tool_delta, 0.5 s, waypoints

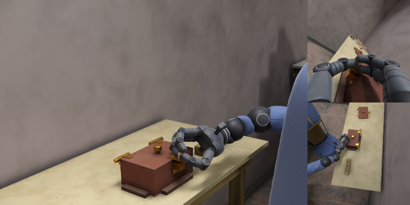R 65 455 1084, -73 3 -68, -57 -57 59, 0, tips 0 -14 160, 15 3 157, -15 11 159. Base. Camera 562, -1 26 96, 100 2 0

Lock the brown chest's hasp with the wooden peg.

R500500500500500500502t500498500i500502500m500502500 B500500500
